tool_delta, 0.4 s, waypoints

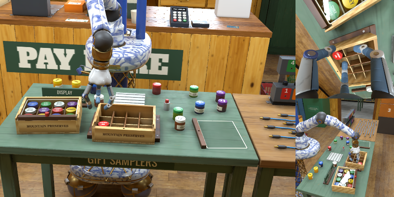R -164 646 1286, -8 100 -6, 79 10 61, 52, tips 0 -34 147, 29 17 146, -30 17 147. Base. Camera 760, 2 43 90, 100 -4 0

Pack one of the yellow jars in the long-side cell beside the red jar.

R647511497497502536501t500500500i500500500m500500500 B500500500
